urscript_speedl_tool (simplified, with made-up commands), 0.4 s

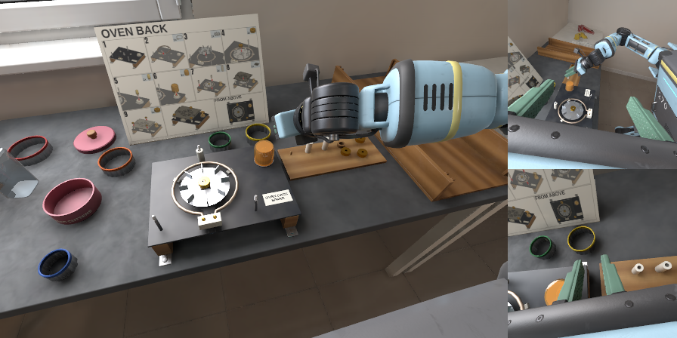R 74 367 455, -24 70 68, 94 0 34, 27. L -296 65 235, 92 32 24, 25 0 -97, 110. Base. Head -14 49. Camera 1285, 0 75 66, 100 0 0

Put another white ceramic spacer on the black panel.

right: speedl(in_tool([-0.067, 0.168, 0.043, -0.15, -0.05, 0.16]), a=5)
right: rq_move(186)
left: speedl(in_tool([0.000, 0.000, 0.000, 0.00, 0.00, 0.00]), a=5)
left: rq_move(0)
set_base([0.000, 0.000, 0.000])
set_head([0.00, 0.00])
